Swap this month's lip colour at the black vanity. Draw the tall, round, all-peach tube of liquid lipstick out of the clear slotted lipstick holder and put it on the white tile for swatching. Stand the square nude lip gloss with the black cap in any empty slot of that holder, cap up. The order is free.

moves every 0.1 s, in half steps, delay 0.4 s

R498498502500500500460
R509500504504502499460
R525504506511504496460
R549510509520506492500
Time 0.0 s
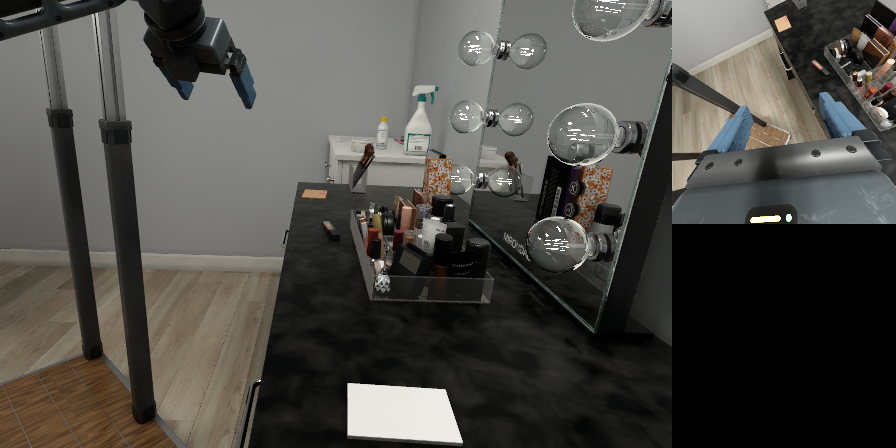C518 R453504415511560579598508481094e376501324

R575516514529510490460
R596520519536514487460
R610524520542518485460
R618526522547522484500
R622526525549526484500
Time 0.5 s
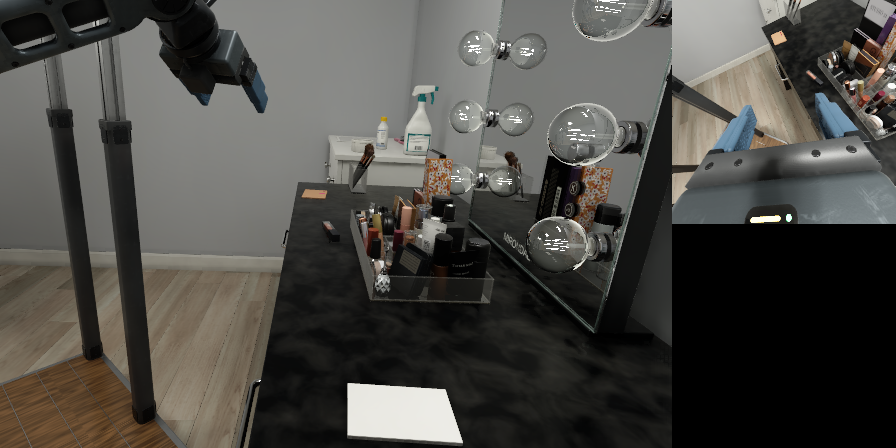C518 R463506416517548586597506478074e378509330

R623524527546530486500
R623522529546534487500
R622518531543538491500
R621518535540540494500
R621516537534544501500
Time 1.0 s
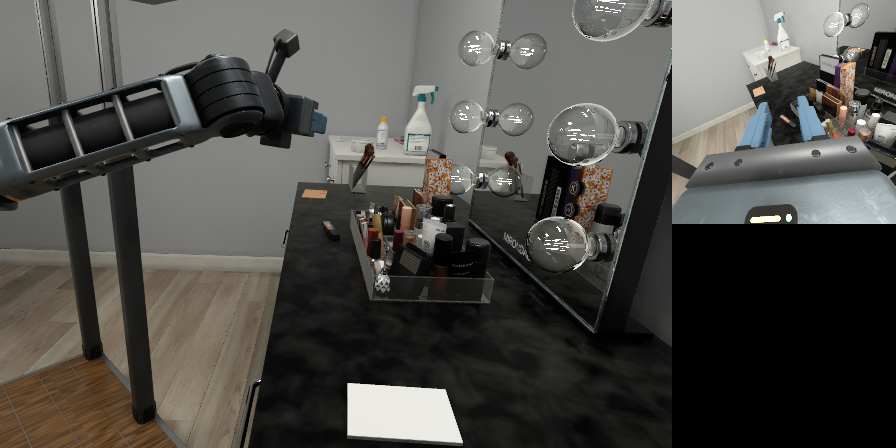C518 R492513421536510593593506463034e384526349

R619514538529548508500
R607510536521552517500
R589510534513550525500
R562500526507542524500
R530496515500530516500e559440408
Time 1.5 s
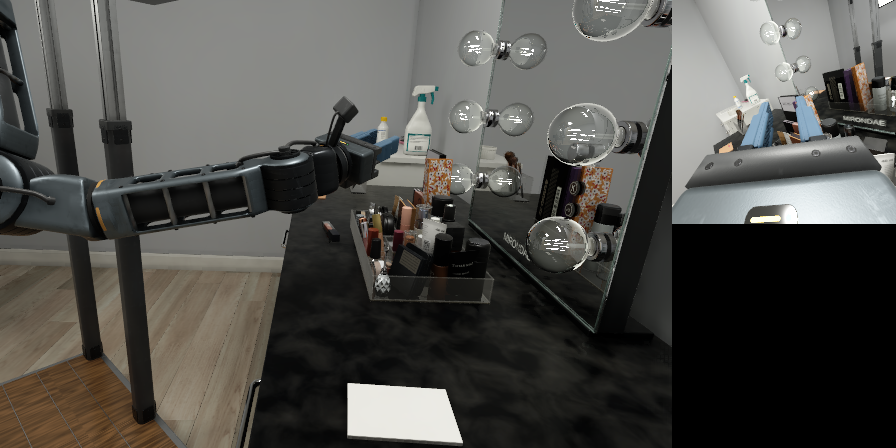C518 R528518431569477569573523435034e398537378

R507502504497522514500e560424392
R500508500497518516500e558426414
R502508502494516517500e550438448
R496508507491518523500e556434457
R486512507486520534500e571414454
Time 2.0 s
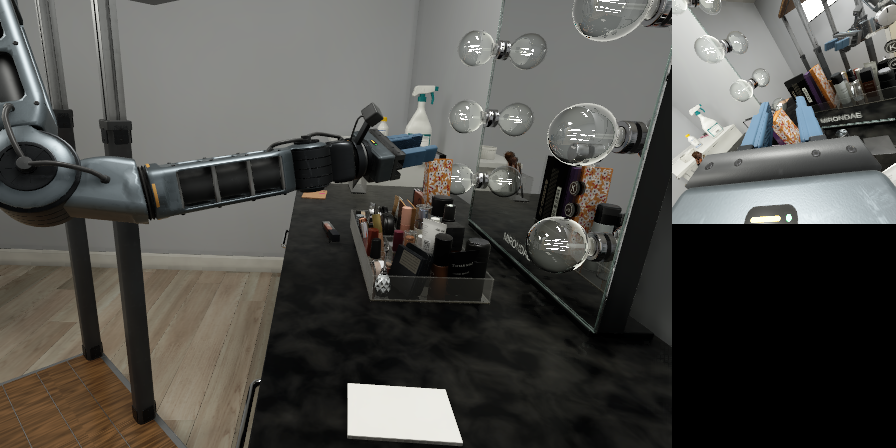C518 R542521437590489542543538418034e412527366

R478520507482520543500e580400460
R474526505477516548500e581396475
R474528507474510552500e580396489
R477528503476506554500
R479526504476502554500
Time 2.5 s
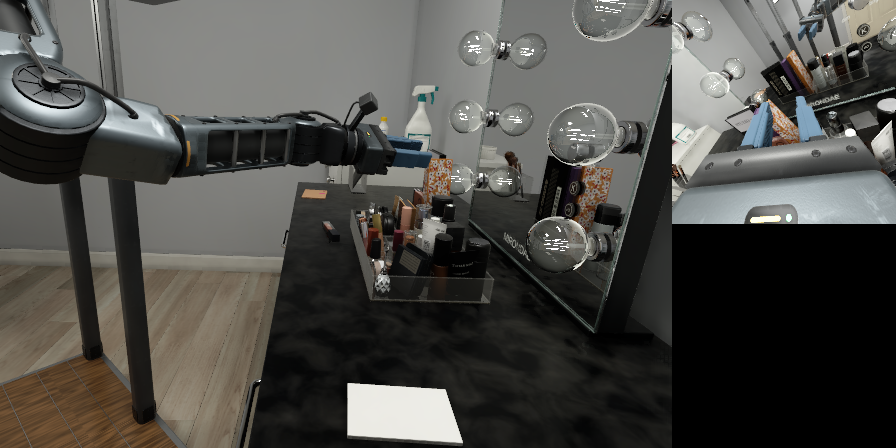C518 R540525439595513528522538410034e424512355

R484526500476498554500
R484526499478494555500
R484526497478494555500
R485524495478492553500
R489520495481492547500
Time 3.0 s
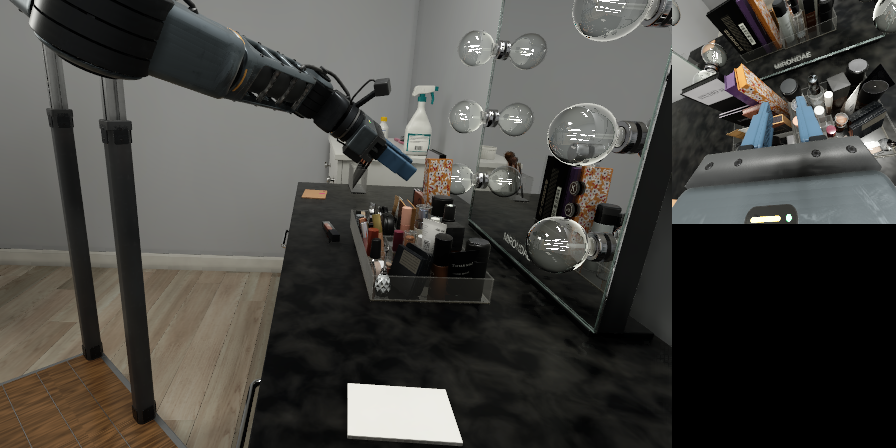C518 R534535440576564514502519402034e448481354

R491516496488492538500
R490510498492494527500
R494504499494496517500
hold
hold
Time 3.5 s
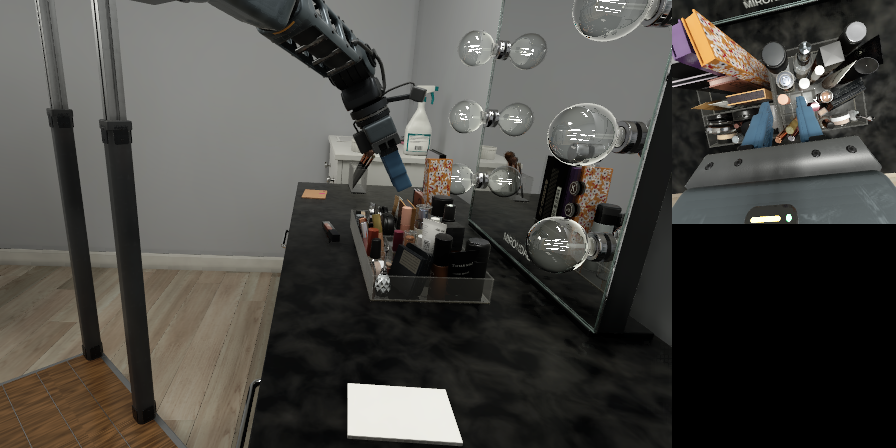C518 R531542439541591504505502400034e459465364

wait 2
R496496501
R494494501
hold
R496494499
hold
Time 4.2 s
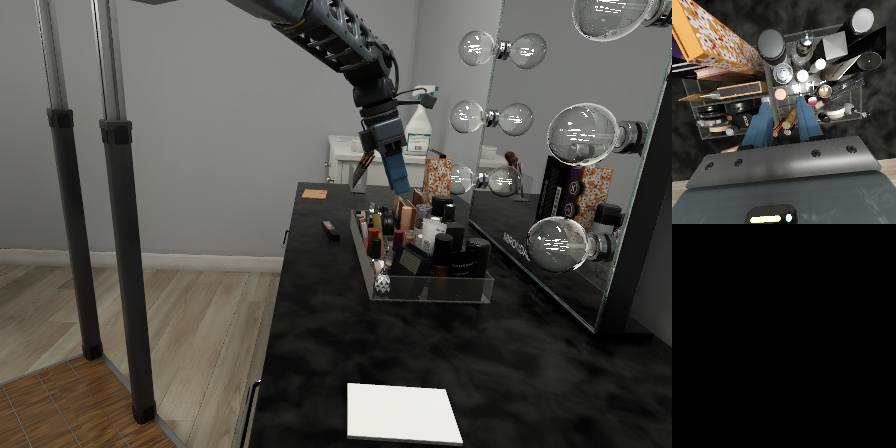C518 R531543439534594502507500400034e460464367

hold
R502508502500502500500
R505520503
R507532506500502500500
R509538504
R511540505500502500500
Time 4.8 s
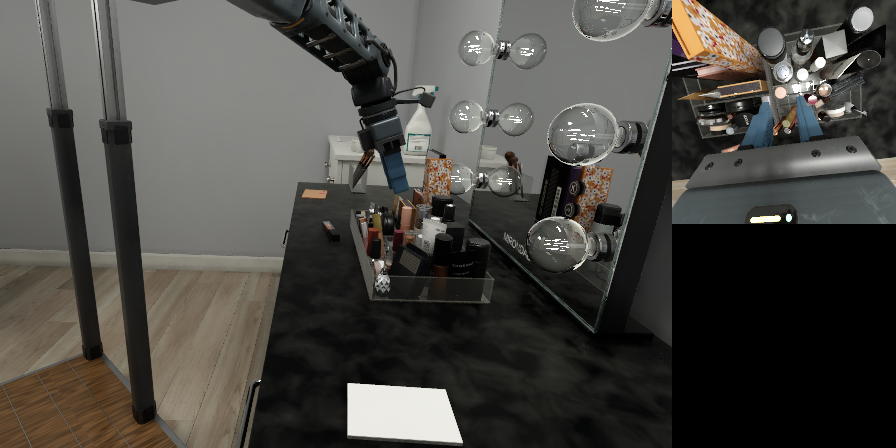C518 R530542439534594502507500400034e460464366

R512534501
R508528500
R506520499
R502510500
hold
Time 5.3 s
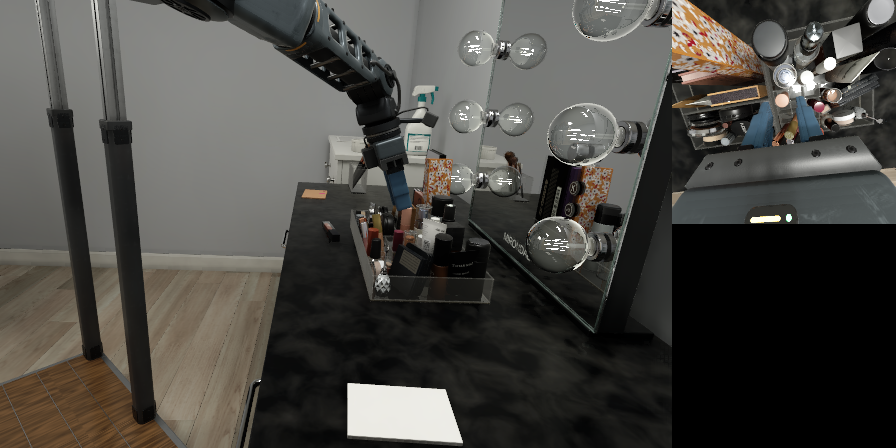C518 R534552440534594502505500400034e461471372

hold
R498494500500500498478
hold
R498496500500500500500
hold
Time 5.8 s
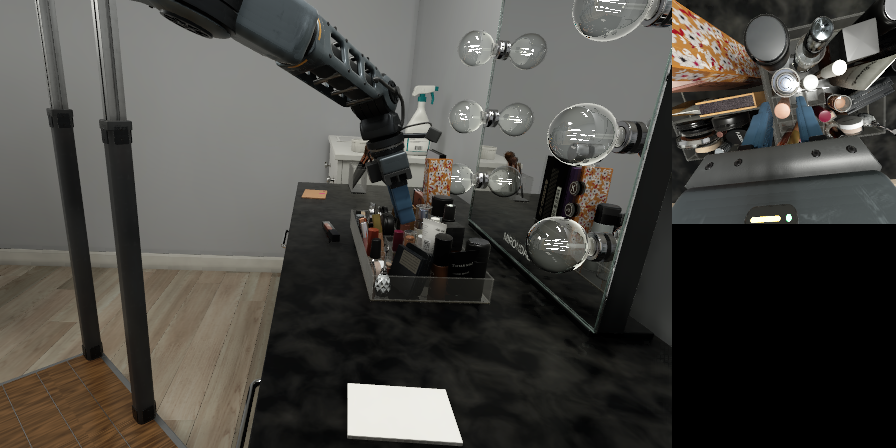C518 R535557440534594502505500400034e461473373

hold
hold
hold
hold
hold
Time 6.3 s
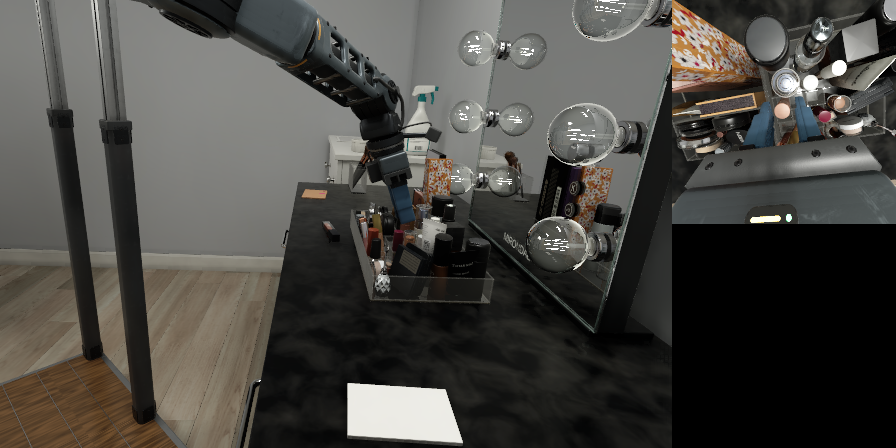C518 R535557440534594502505500400023e461473373

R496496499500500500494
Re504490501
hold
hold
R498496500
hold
